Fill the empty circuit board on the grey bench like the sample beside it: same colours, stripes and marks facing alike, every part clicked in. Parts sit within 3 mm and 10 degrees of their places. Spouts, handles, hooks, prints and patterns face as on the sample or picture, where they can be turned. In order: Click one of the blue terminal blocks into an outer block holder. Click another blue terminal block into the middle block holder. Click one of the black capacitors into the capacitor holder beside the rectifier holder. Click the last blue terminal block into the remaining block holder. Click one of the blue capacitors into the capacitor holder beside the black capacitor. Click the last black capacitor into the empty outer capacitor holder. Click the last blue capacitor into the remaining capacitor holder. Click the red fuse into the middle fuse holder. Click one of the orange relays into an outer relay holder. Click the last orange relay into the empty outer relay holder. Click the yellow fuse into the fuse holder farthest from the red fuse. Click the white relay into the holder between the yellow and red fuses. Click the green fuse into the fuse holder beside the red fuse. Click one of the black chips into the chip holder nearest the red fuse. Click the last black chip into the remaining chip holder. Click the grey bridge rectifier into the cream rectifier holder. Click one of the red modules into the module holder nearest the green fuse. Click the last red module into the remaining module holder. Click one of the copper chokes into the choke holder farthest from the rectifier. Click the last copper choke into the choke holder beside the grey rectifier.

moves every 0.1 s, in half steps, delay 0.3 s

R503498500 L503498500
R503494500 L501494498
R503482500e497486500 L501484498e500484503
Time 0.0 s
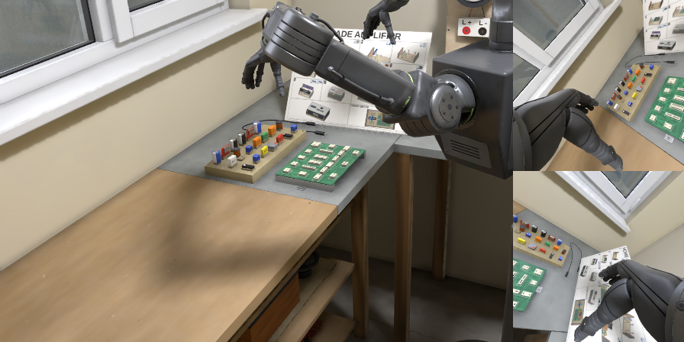C527 R577621680500600500438500579080t513490603i518589604m503590605r489590602l476588586e668575664 L500627613500600500562500421080t513510603i518411604m503410605r489410602l476412586e517576519

R501466498e497468500 L501466498e499468502
R501448498e497452500 L504448498e500452503
R502434497e498444499 L504434498e500444503
R504434498e498444499 L504434498e500442503
R504438498e498444499 L503438500e500442503
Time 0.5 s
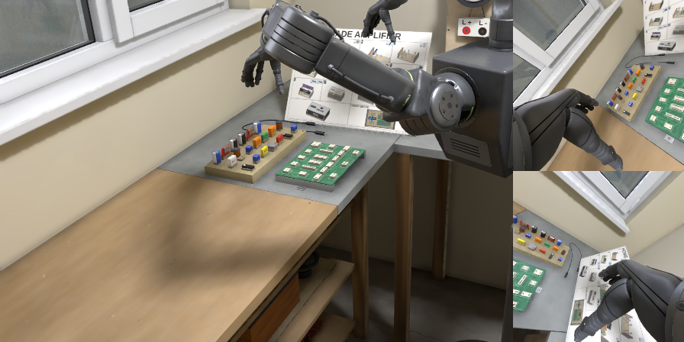C527 R577619680500600500438500579080t513490603i518589604m503590605r489590602l476588586e668573664 L499625613500600500562500421080t513510603i518411604m503410605r489410602l476412586e517574519

R503444500e497446500 L501442498e499444504
R503446500e497446500 L501446498e499444504
R501446498e497446500 L501444498e500444503
R501446498e497446500 L503444500e500444503
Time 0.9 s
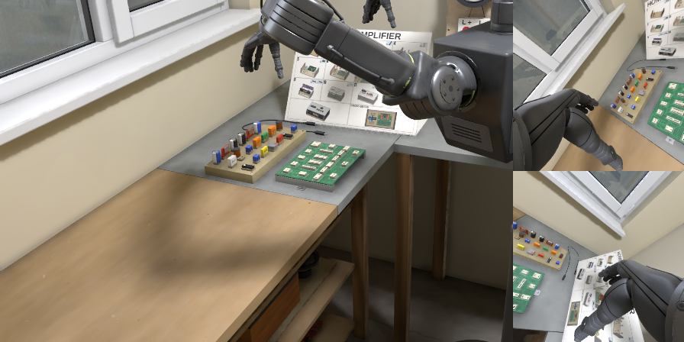C527 R577609680500600500438500579080t513490603i518589604m503590605r489590602l476588586e668564664 L500615613500600500562500421080t513510603i518411604m503410605r489410602l476412586e517565519

R501446498e497446500 L503444500e499446504
R503446500e499448502 L503446500e498446503
R503454500e498448503 L501454498e498448503
R503468500e498460503 L501468498e496458502
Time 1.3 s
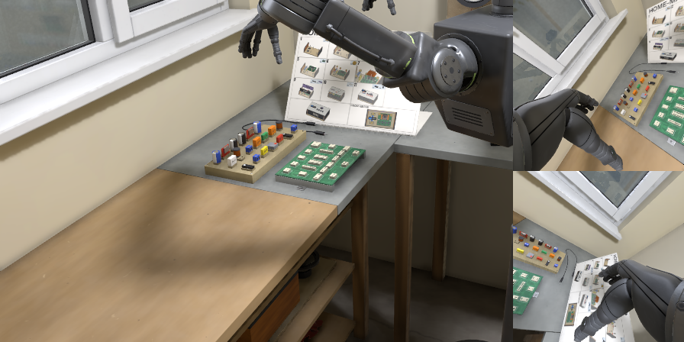C527 R577600680500600500438500579080t513490603i518589604m503590605r489590602l476588586e668556664 L500607613500600500562500421080t513510603i518411604m503410605r489410602l476412586e517556519

hold
hold
hold
hold
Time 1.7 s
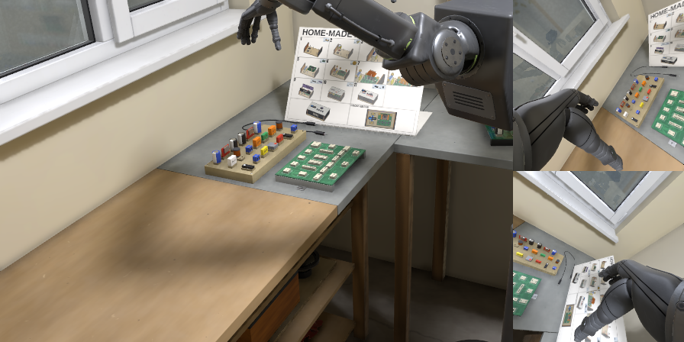C527 R577593680500600500438500579080t513490603i518589604m503590605r489590602l476588586e668547664 L500599613500600500562500421080t513510603i518411604m503410605r489410602l476412586e517548519

B501501501
B505507510
B511518526
B519531543
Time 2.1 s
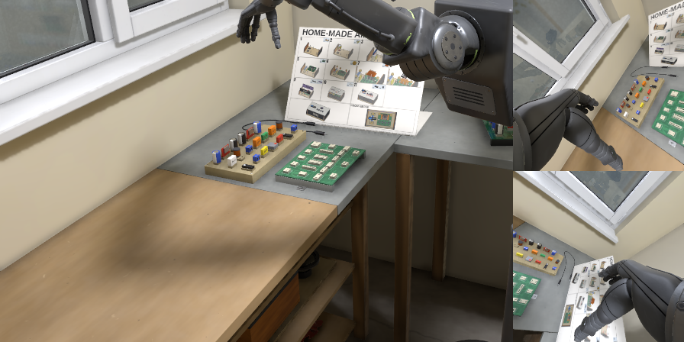C527 R577592680500600500438500579080t513490603i518589604m503590605r489590602l476588586e668546664 L499599613500600500562500421080t513510603i518411604m503410605r489410602l476412586e517547519

B525541556
B528547564
R493498493 B529550568
B529549567
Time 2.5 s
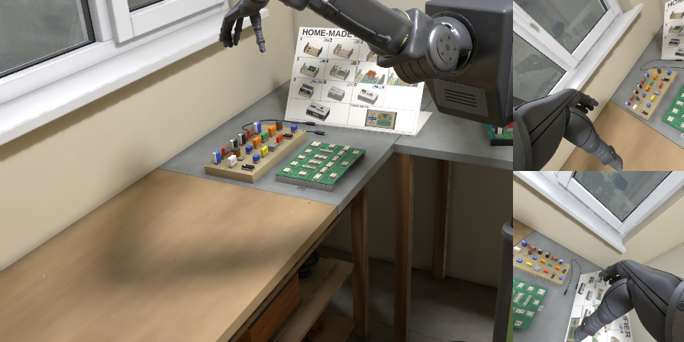C527 R557592674500600500431500573080t513490603i518589604m503590605r489590602l476588586e652546666 L486598601499600500569500427080t513510603i518411604m503410605r489410602l476412586e511547510

B526545561
B522536551
B516526537
B508513519
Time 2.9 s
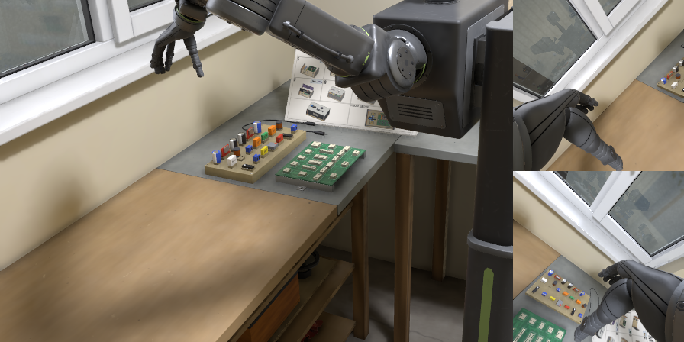C527 R509592652501600500418500558080t513490603i518589604m503590605r489590602l476588586e607546664 L453599566500600500582500442080t513510603i518411604m503410605r489410602l476412586e499547484

hold
hold
L511494505
hold
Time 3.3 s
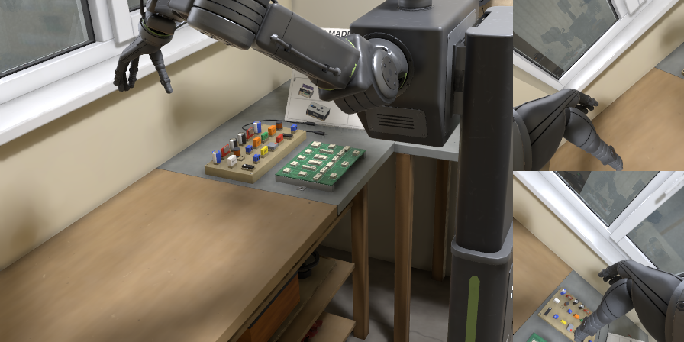C527 R489592638501600501413500550080t513490603i518589604m503590605r489590602l476588586e582546659 L442599548501600500587500450080t513510603i518411604m503410605r489410602l476412586e494547467

hold
hold
hold
hold
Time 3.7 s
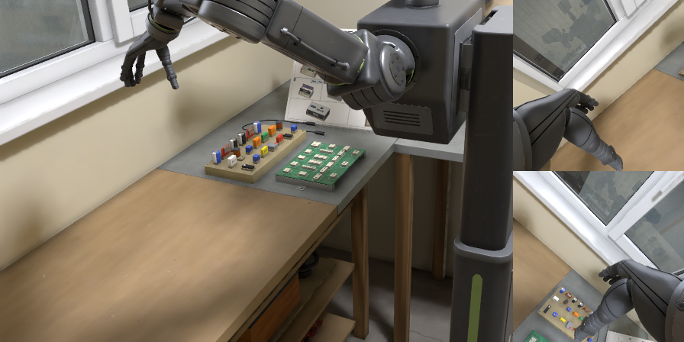C527 R492592640500600500414500550080t513490603i518589604m503590605r489590602l476588586e582546659 L444598550500600500586500450080t513510603i518411604m503410605r489410602l476412586e494547468

hold
hold
hold
hold
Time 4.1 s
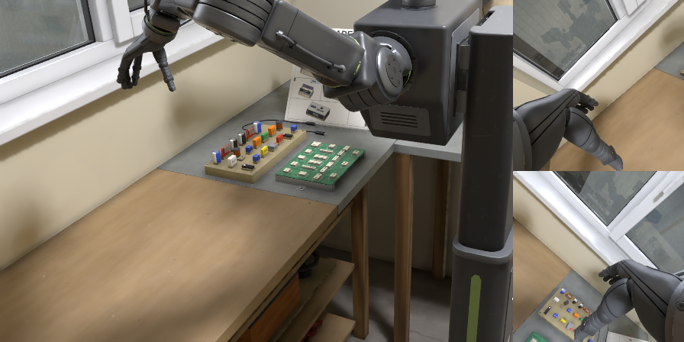C527 R491592640500600500414500550080t513490603i518589604m503590605r489590602l476588586e581546659 L444598549500600500586500450080t513510603i518411604m503410605r489410602l476412586e494547468

hold
hold
Rr500498500
Ri501500500m501500500r500479500l501492504
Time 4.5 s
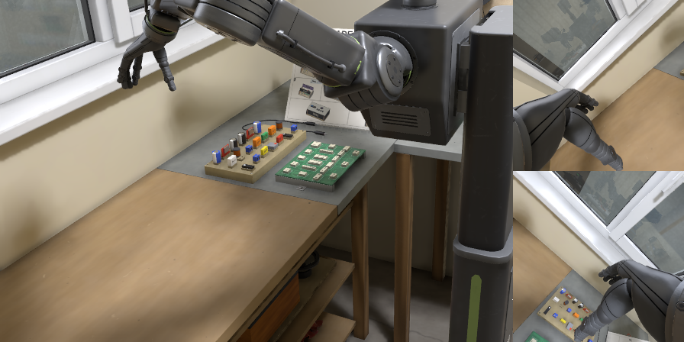C527 R491592640500600500414500550080t513490603i518589604m503590605r489590602l476588586e581546659 L444599549500600500586500450080t513510603i518411604m503410605r489410602l476412586e494547468

Ri502500500r501454487l503466504
Rm502500500r502450465l506448486
Rr502467455l505456464
Rr501490469l503479463
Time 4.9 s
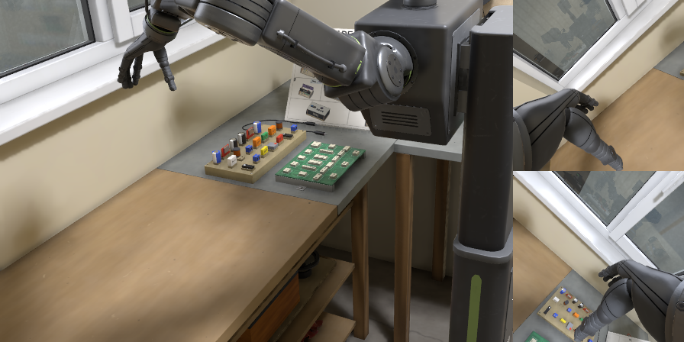C527 R491592640500600500414500550080t513490603i518589604m504590605r489577603l477583588e581546659 L444598549500600500586500450080t513510603i518411604m503410605r489410602l476412586e494547468

Rr501499486l500497479
Rr500500496l500500494
Rl501500498
R502502494494502501500r500500499
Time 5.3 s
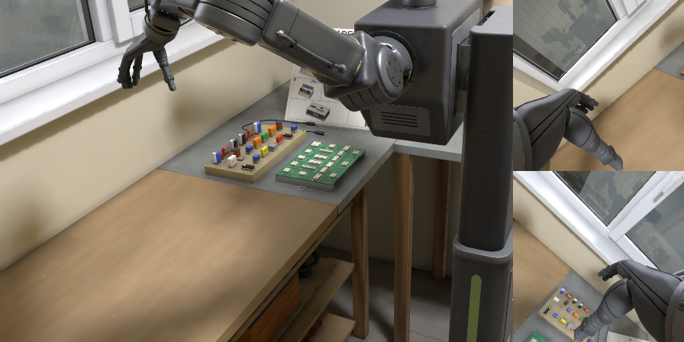C527 R491592640500600500414500550080t513490603i520589604m505590605r491534559l482532556e581546659 L444598549500600500586500450080t513510603i518411604m503410605r489410602l476412586e494547468

R501508481481506503500r500500499l500500498
R500516461458514507500e503512510
R499522438433524509500e507518515
R500520417405536510500e509524519
R497510400378550507500l500501499e512534525
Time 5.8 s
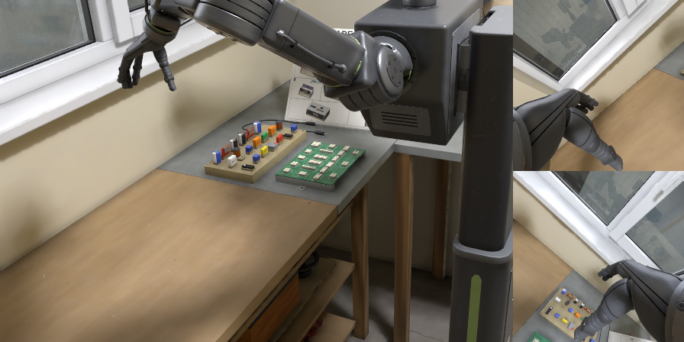C527 R491592639500600497414501551080t513489603i520589604m505590605r492534556l482532552e581547659 L444598549500600500586500450080t513510603i518411604m503410605r489410602l476412586e494547468

R494492393352564502500e517542529
R489468400329580493500e521548532
R485444421307596480500e526554533
R475424458289608463500e529560535
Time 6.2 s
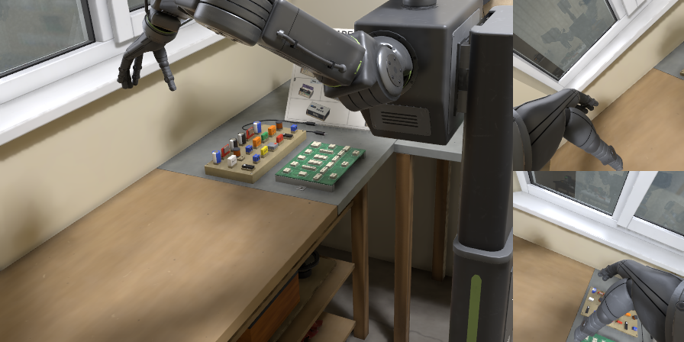C527 R490595626490589455423522560080t513489603i520589604m505590605r492534555l482532551e583550662 L444598549500600500586500450080t513510603i518411604m503410605r489410602l476412586e494547468

R468418507274616447500e535564534
R463430560261620433500
R467460611251620424500
R476504649244620419500
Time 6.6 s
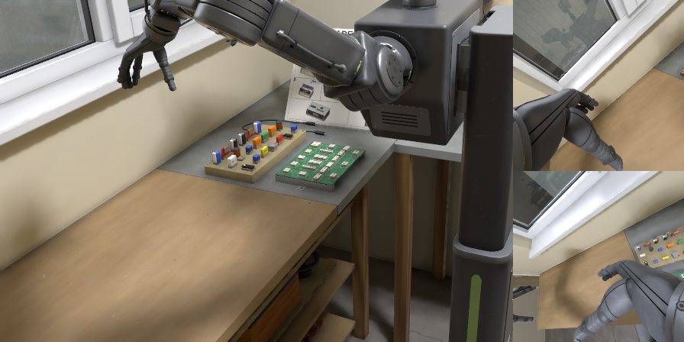C527 R486587610458518411453579539080t513489603i520589604m505590605r492534555l482533550e587557666 L444598549500600500586500450080t513510603i518411604m503410605r489410602l476412586e494547468

R495554672244618419500
R521604673249618422500e551564518
R550644659262620429500e550556513
R579672638277624435500e553548508
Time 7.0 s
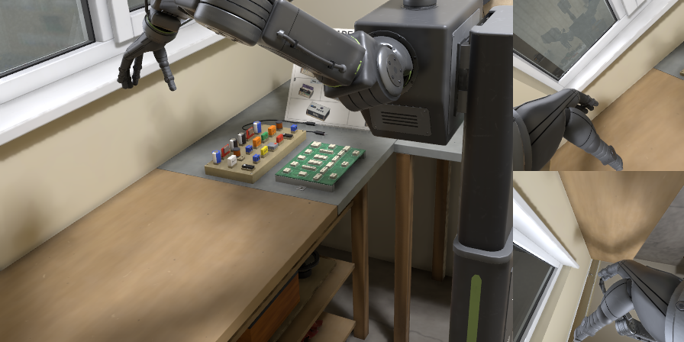C527 R478576625409462483480576438080t513489603i520589604m505590605r492534555l482533550e593567671 L444598549500600500586500450080t513510603i518411604m503410605r489410602l476412586e494547468

R607690612298630440500
R629696580322630441500
R640684551349626443500
R639658524379614447500
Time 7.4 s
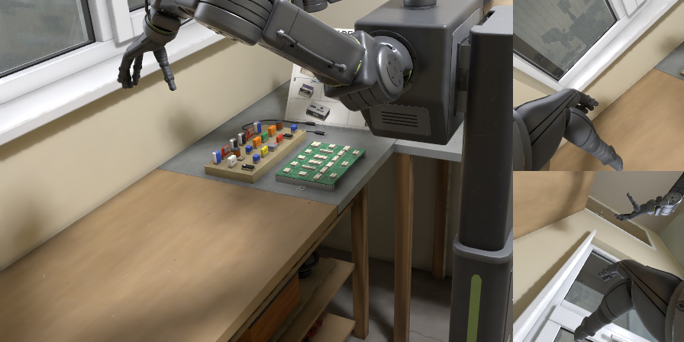C527 R484597653423534554438480424080t513489603i520589604m505590605r492534555l482533550e601577674 L444598549500600500586500450080t513510603i518411604m503410605r489410602l476412586e494547468

R629626504407598452500
R607594494431578459500
R579562492453556470500
R547534492474534482500
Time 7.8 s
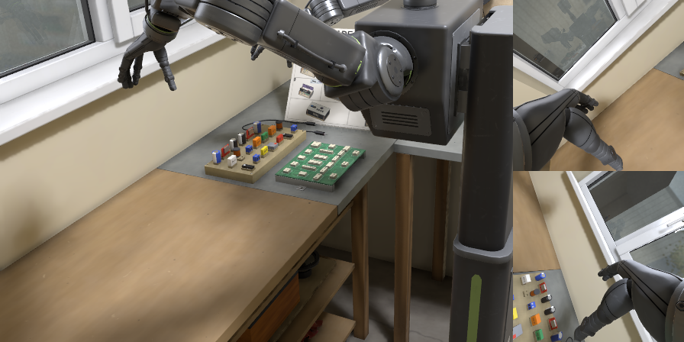C527 R506628664475593529405471509080t513489603i520589604m505590605r492534555l482533550e610584674 L444598549500600500586500450080t513510603i518411604m503410605r489410602l476412586e494547468

hold
hold
R504500498
hold
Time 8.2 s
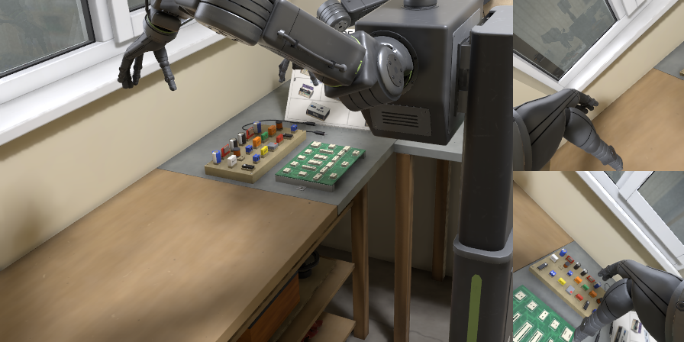C527 R520641662498600502413498548080t513489603i520589604m505590605r492534555l482533550e614587673 L444598549500600500586500450080t513510603i518411604m503410605r489410602l476412586e494547468

hold
hold
hold
R504498498
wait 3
R493508495t500503501i500495501m500497500
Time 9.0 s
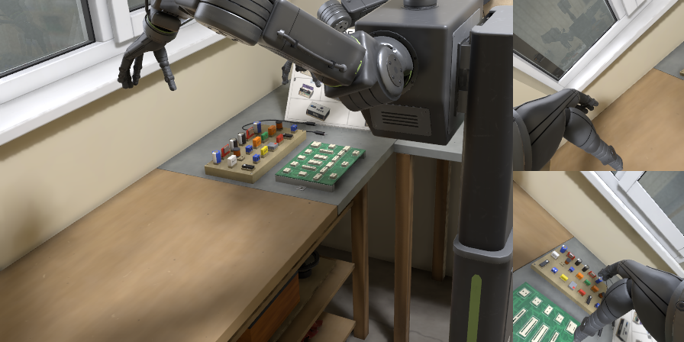C527 R522642662500600500414500551080t513489603i520589604m505590605r492534555l482533550e614587673 L444598549500600500586500450080t513510603i518411604m503410605r489410602l476412586e494547468

R483520493t500508501i500489501m500492500
R462542488t500512501i500486501m500488500e438494508
R443562484t500512500i500488500m500488500
R429578480t500511500i500489500m500488500
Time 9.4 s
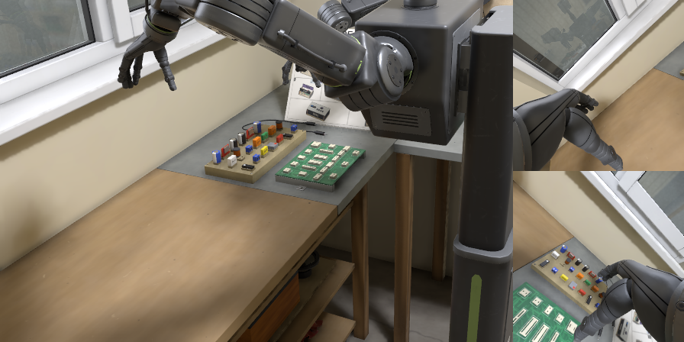C527 R521642661500600500414500551080t513491604i520586605m505588605r492534555l482533550e614587673 L444598549500600500586500450080t513510603i518411604m503410605r489410602l476412586e494547468

R423586478t500512500i500489500m500488500
R421590477t500514500i500489500m500488500
R420592476t500513500i500489500m500488500
R418592474t500510500i500494500m500495500e383538482
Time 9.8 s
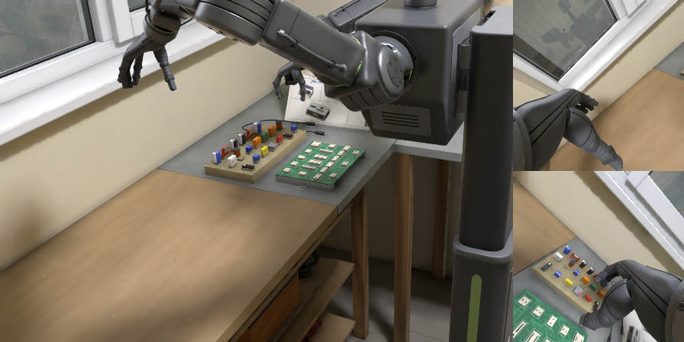C527 R512652659500600500414500551053t513506605i520570606m505573605r492534555l482533550e603586675 L444598549500600500586500450080t513510603i518411604m503410605r489410602l476412586e494547468

R418592474t500503500i500496500m500495500
R422590475m500499500
R430588478t500505499i500496499m500495499r500500499
R447574482t500502500i501500500m500498500r500499500
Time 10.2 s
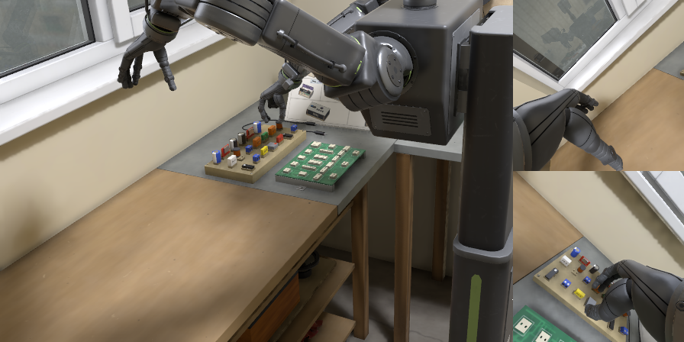C527 R499667656501600500414501551027t513520605i520558606m505561605r492534555l482533550e585591674 L444598549500600500586500450080t513510603i518411604m503410605r489410602l476412586e494547468

R466556489t500506499i500498499m500497499r500500499
R482532495t500499500i500502500m500500501r500500501
R494516498i500501500
Rm500501500
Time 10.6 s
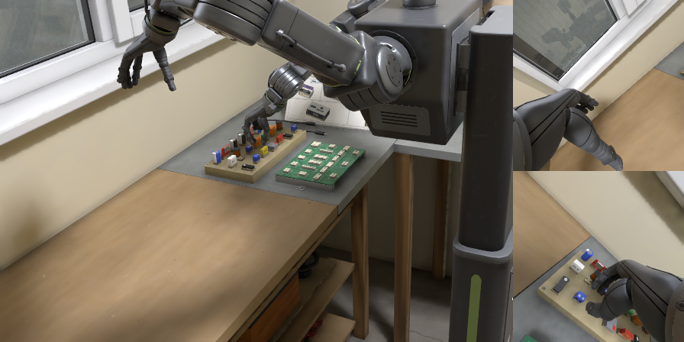C527 R488680653501600500414500551022t513522604i520556605m505557605r492533555l482533550e570599670 L444598549500600500586500450080t513510603i518411604m503410605r489410602l476412586e494547468

hold
hold
hold
hold
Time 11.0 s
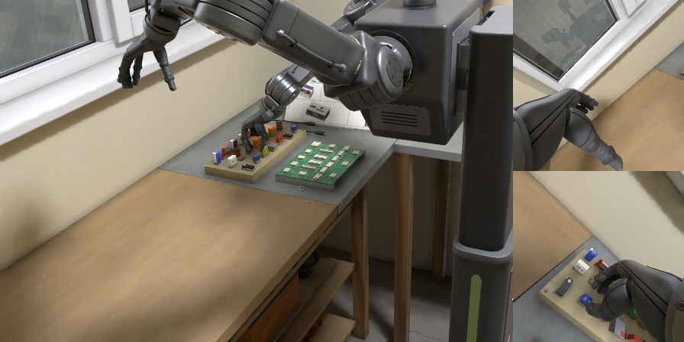C527 R487683653500600500414500551023t513522604i520557605m505557605r492534556l482533550e567602668 L444598549500600500586500450080t513510603i518411604m503410605r489410602l476412586e494547468

R503508500
R503516500
R503526500e486508492
R501530498e489516492
R501528498e489514492
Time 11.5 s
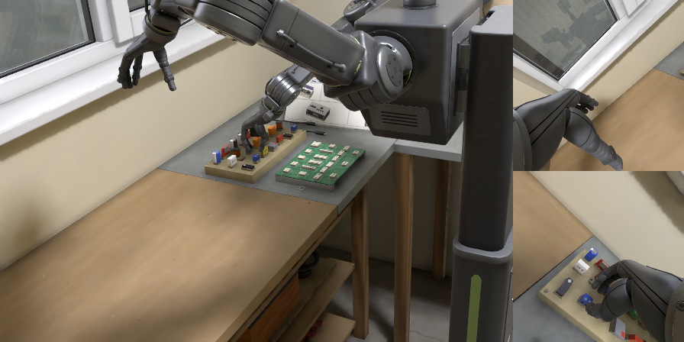C527 R487684653500600500414500551023t513522604i520557605m505558605r492534556l482533550e567602668 L444598549500600500586500450080t513510603i518411604m503410605r489410602l476412586e494547468

R503522500
R502512501
hold
R503502500
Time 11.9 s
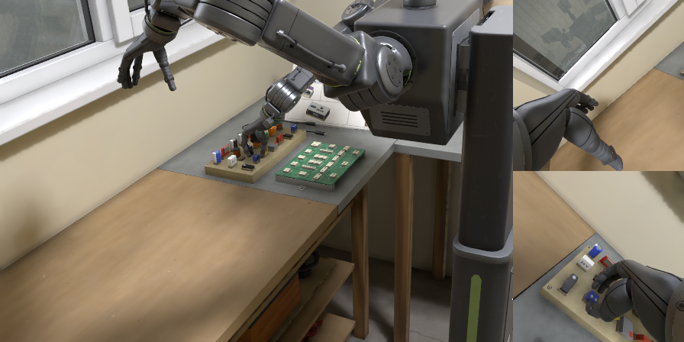C527 R487689652500600500414500551023t513522604i520557605m505558605r492534556l482533550e566604667 L444598549500600500586500450080t513510603i518411604m503410605r489410602l476412586e494547468

hold
hold
hold
Rt500505500i500496500m500496500
hold
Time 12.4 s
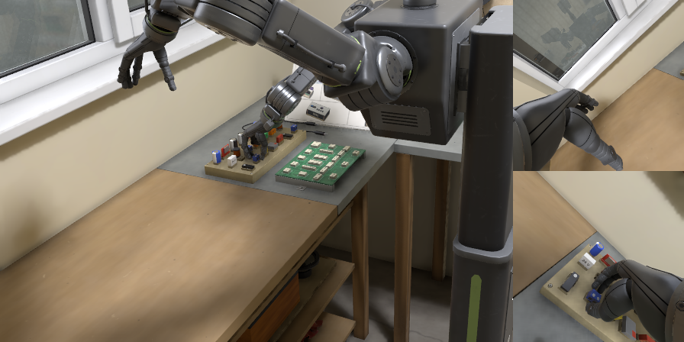C527 R487690653500600500414500551023t513522604i520557605m505558605r492534556l482533550e566605667 L444598549500600500586500450080t513510603i518411604m503410605r489410602l476412586e494547468

Ri500495500m500496500
Rt500504500i500495500m500496500
Rt500503500i500495500m500496500
Rt500503500i500495500m500496500
Rt500499500i500499500m500499500
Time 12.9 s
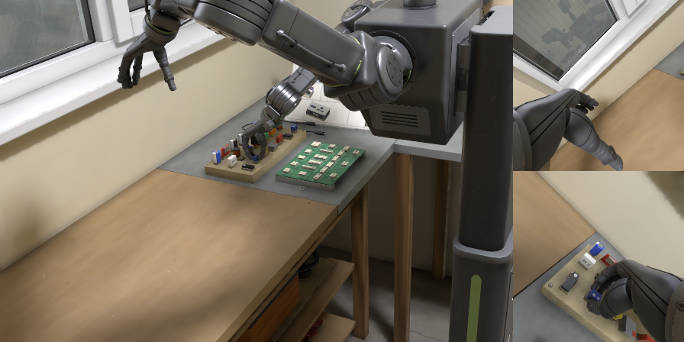C527 R487690653500600500414500551014t513526604i520552605m505554605r492534556l482533550e566605667 L444598549500600500586500450080t513510603i518411604m503410605r489410602l476412586e494547468

Rt500505499i499498499m500499499r500500499
Rt501510497i499496498m500497498r500500497l501500498
Rt501511496i499495498m500496498
R501492498i499494498m499495498
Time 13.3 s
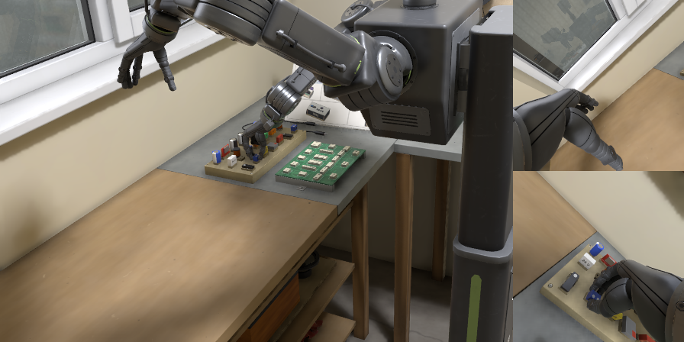C527 R487690653500600500414500551011t513526605i520550606m505551605r492534556l482533550e566605667 L444598549500600500586500450080t513510603i518411604m503410605r489410602l476412586e494547468

R501478498t501509497r500500498l500500498
R512458494r500500498
R534436482r500500498l500500498
R562434467
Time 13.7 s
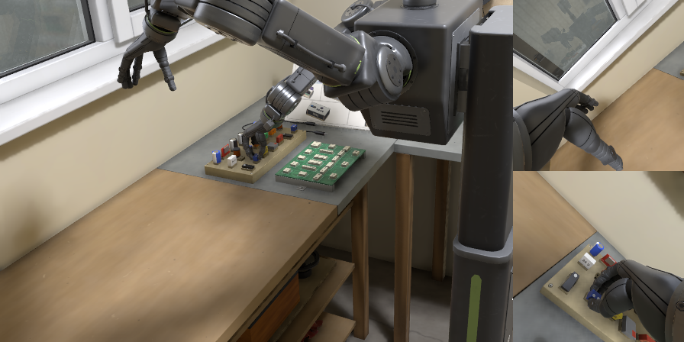C527 R487690652500600500414500551009t513529604i520550605m505551605r492534553l482533548e566605667 L444598549500600500586500450080t513510603i518411604m503410605r489410602l476412586e494547468

R589450453r500500498l501501498e558472526
R608470444
R618486436
R622494434r500501498l500500498
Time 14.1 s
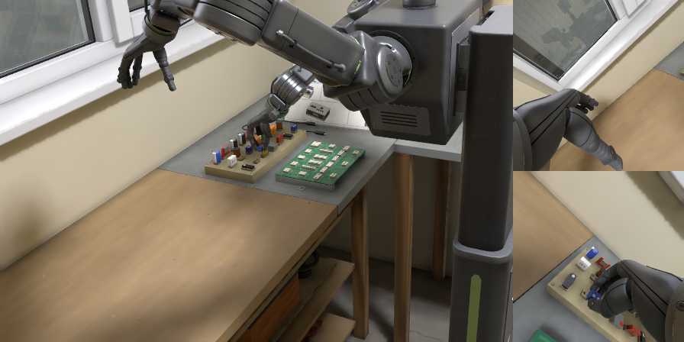C527 R492681649500600500414499551009t513528604i520550605m505550605r492533551l482533546e570601669 L444598549500600500586500450080t513510603i518411604m503410605r489410602l476412586e494547468

R625498433e556512510
R625502433
R625504433
R618518436t500510497r499501499l500501500
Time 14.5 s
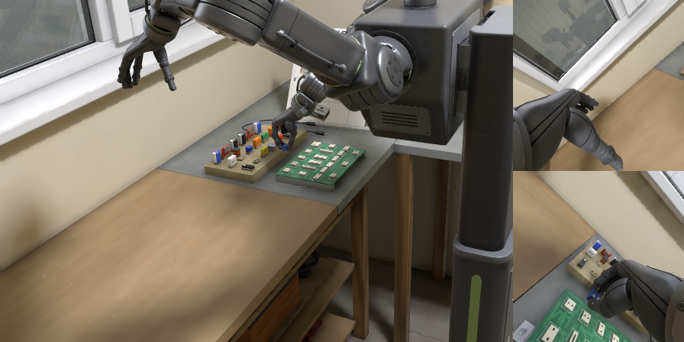C527 R510678640499600501414499551009t513528604i520550605m505550605r492534549l482534544e580600672 L444598549500600500586500450080t513510603i518411604m503410605r489410602l476412586e494547468

R607538441e528540495
R584550454e519546491
R556552468e515548489
R531542483e514540490
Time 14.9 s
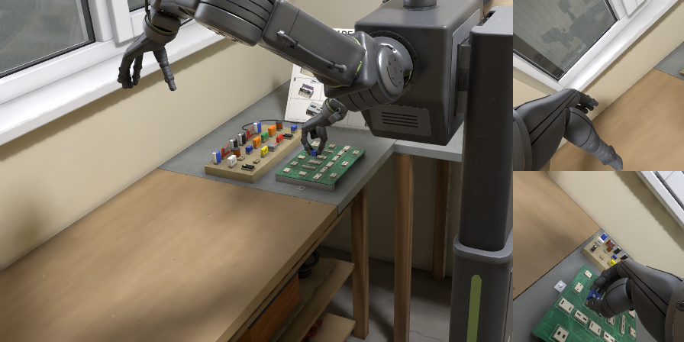C527 R529680629499600501414499551009t512528604i520550605m505551605r492535548l482534543e589604673 L444598549500600500586500450080t513510603i518411604m503410605r489410602l476412586e494547468

R513526492e509524494
hold
hold
hold
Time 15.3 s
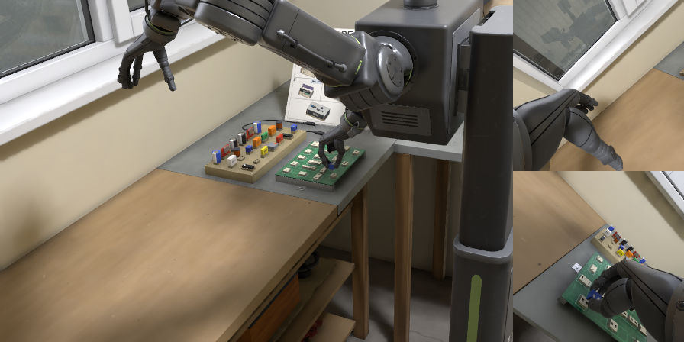C527 R537688624500600500414500551009t512528604i520549605m505551605r491535547l482535543e592611672 L444598549500600500586500450080t513510603i518411604m503410605r489410602l476412586e494547468

hold
R501502498499506502500
R501504498498512503500
R501508498499512502500
R501512498
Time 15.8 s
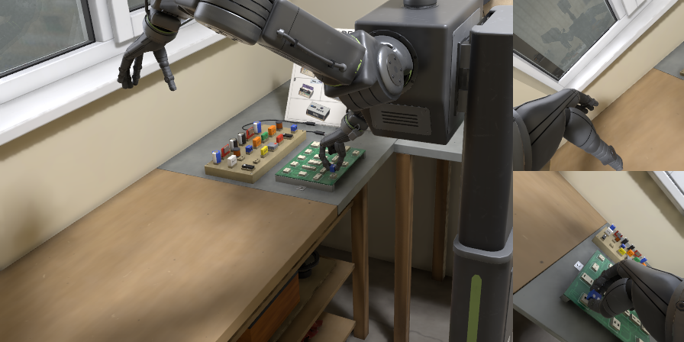C527 R538689624500600500414500551009t512528604i520549605m505551605r491535547l482535543e593612671 L444598549500600500586500450080t513510603i518411604m503410605r489410602l476412586e494547468

R501514498500504500500
R500514500
R502510501
hold
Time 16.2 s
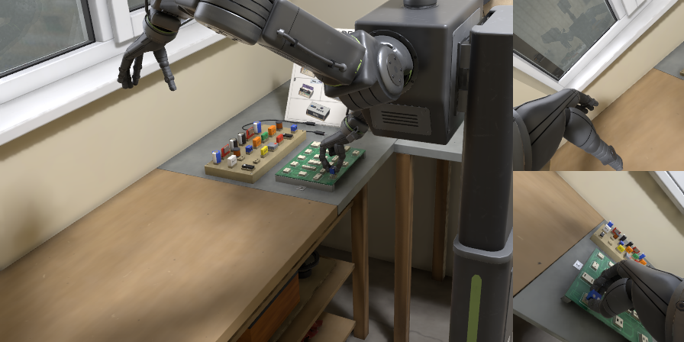C527 R537690624499600499417499555009t512528604i520549605m505551605r491535547l482535543e592614671 L444598549500600500586500450080t513510603i518411604m503410605r489410602l476412586e494547468

R503502500
hold
hold
R503508500t502517494i498491496m500493497r500501500
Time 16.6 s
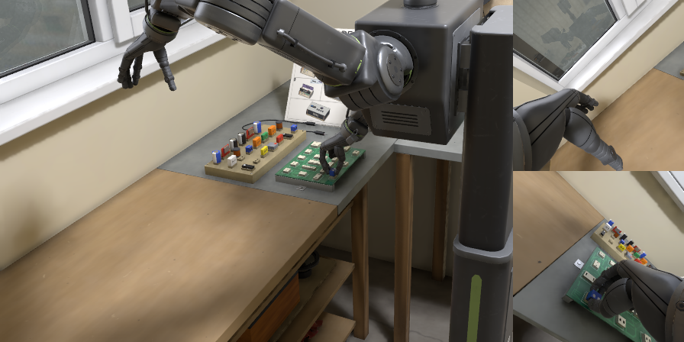C527 R537691624499600499417499556009t512528604i520549605m505550605r491535547l482535543e592615671 L444598549500600500586500450080t513510603i518411604m503410605r489410602l476412586e494547468

R503514500t504526489i497486494m500488495
R503520500t504527487i497485494m500488494
R503526500
R503526500m499489495
Ri498486495m499488495
R502512501
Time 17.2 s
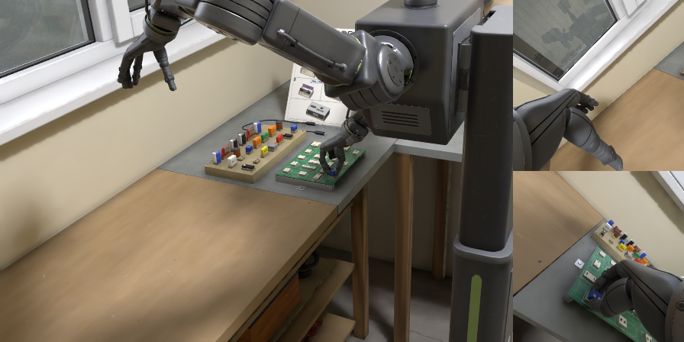C527 R537692624498600500417499556007t512529604i519549605m506550604r491536547l482535543e592616670 L444598549500600500586500450080t513510603i518411604m503410605r489410602l476412586e494547468

R502500501
R502498501
hold
hold
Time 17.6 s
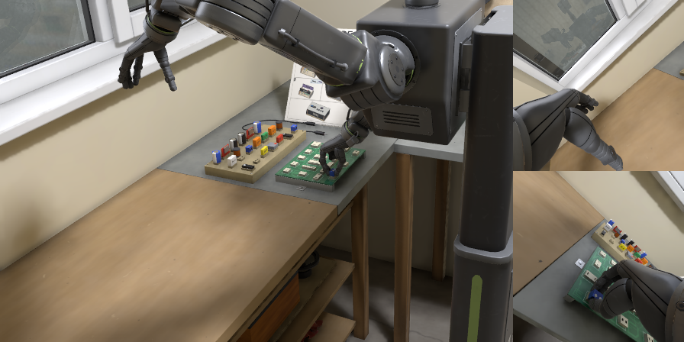C527 R537692624498600500417499556007t512529603i518548605m506549604r491536548l482535543e592616670 L444598549500600500586500450080t513510603i518411604m503410605r489410602l476412586e494547468

R503502500
hold
R503502500
R503500500
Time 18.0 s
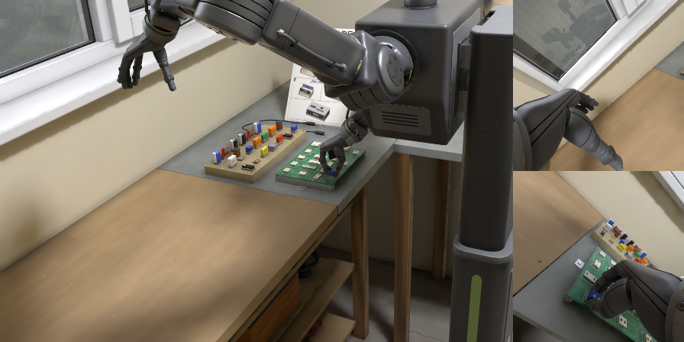C527 R537692624499600499417499556007t512529603i518548605m506549604r491536548l482535543e592616670 L444598549500600500586500450080t513510603i518411604m503410605r489410602l476412586e494547468

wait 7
Rt503526489i499487494
Rt501513496i500494498m499494498
Rt500499500i499500500m500499500
R503502500i499501500m500501500
Rt500499500i499502500m500502500
Rt500499500i500502500m500502500
Rt500497500i500503500m500503500
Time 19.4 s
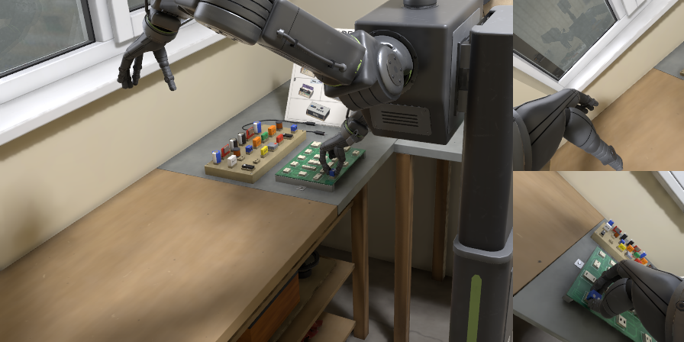C527 R537692624499600499417499556010t512527604i519550606m506550605r491536548l482535543e592616670 L444598549500600500586500450080t513510603i518411604m503410605r489410602l476412586e494547468

Rt500495500i500506500m500505500r500499503l500499503
Rt500496500i501505500m499504500
Rl501498503
Ri501501500r500498503l500499503
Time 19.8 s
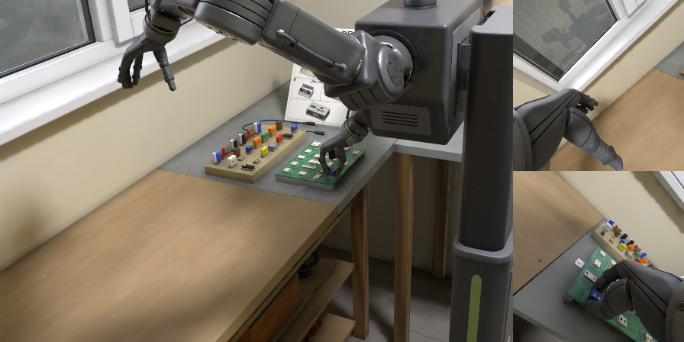C527 R538692624499600499417499556015t512525604i518552606m506553605r491536548l482535543e592616670 L444598549500600500586500450080t513510603i518411604m503410605r489410602l476412586e494547468

R500490500r500498503l500499503
R500476500t501500501r500499503l500500503
R496454519
R488436548r500500502
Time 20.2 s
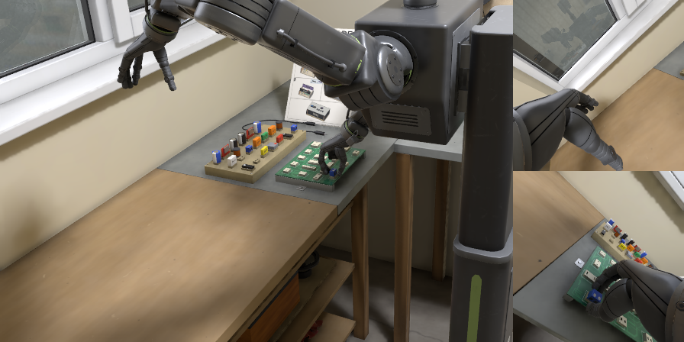C527 R538692624499600499417499556022t512522604i519557606m506557605r491534552l482533547e592616670 L444598549500600500586500450080t513510603i518411604m503410605r489410602l476412586e494547468

R479438583500498500500
R469452610r500501501
R464472628500496500500e562438509
R460486638e550450506
